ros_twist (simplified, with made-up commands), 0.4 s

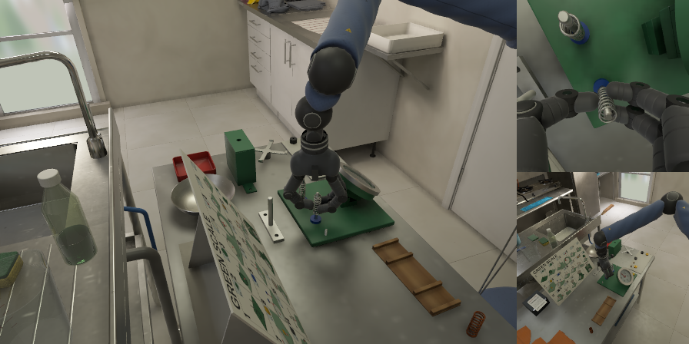R 802 -231 60, -9 -2 -100, -90 42 7, 6, tips 0 -16 158, 15 13 160, -15 13 160. Base. Camera 1149 414 650, -25 -79 -55, -95 32 -3

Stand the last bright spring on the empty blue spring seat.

twist: {linear: {x: 0.000, y: -0.001, z: -0.031}, angular: {x: 0.00, y: 0.01, z: 0.00}}
gripper: {position: 0.000}
thumb: {thumb_x: 0.000, thumb_y: 0.000, thumb_z: 0.000}
index: {index_x: 0.000, index_y: 0.000, index_z: 0.000}
middle: {middle_x: 0.000, middle_y: 0.000, middle_z: 0.000}
cmd_vel: {linear: {x: 0.000, y: 0.000}, angular: {z: 0.000}}
